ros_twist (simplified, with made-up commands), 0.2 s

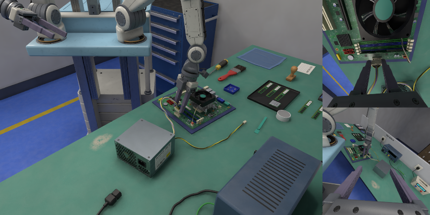R 548 -28 1214, 18 88 -44, 95 -4 30, 80. L 533 392 900, 7 -23 -97, 79 60 -9, 29. Camera 1315 335 1491, -80 -2 -60, -2 100 -1

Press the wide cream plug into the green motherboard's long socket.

right_twist: {linear: {x: 0.000, y: 0.000, z: 0.000}, angular: {x: 0.00, y: 0.00, z: 0.00}}
right_gripper: {position: 0.080}
left_twist: {linear: {x: 0.001, y: -0.001, z: -0.021}, angular: {x: 0.00, y: 0.00, z: 0.00}}
left_gripper: {position: 0.000}
